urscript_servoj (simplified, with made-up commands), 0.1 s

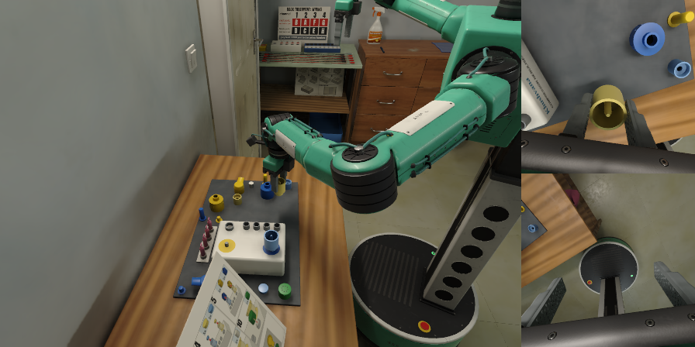R joints 103 29 -75 106 -72 106 -99, 494 -80 476, 0 0 -100, 0 -100 0, 110. L joints 72 67 -90 109 78 -76 37, 516 372 135, 0 -1 -100, -11 -99 1, 39. Torso joints 727. Base. Camera 197 1049 764, 39 -68 -62, -88 -48 -2
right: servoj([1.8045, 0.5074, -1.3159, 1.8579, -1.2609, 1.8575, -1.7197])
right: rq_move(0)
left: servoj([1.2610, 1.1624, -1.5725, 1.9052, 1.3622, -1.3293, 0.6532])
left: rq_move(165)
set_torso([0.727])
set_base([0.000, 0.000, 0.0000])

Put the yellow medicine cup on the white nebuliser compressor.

right: servoj([1.8044, 0.5073, -1.3161, 1.8568, -1.2612, 1.8579, -1.7207])
left: servoj([1.2722, 1.2392, -1.5391, 1.8317, 1.4164, -1.3453, 0.4950])
left: rq_move(181)
set_base([0.000, 0.000, -0.0002])
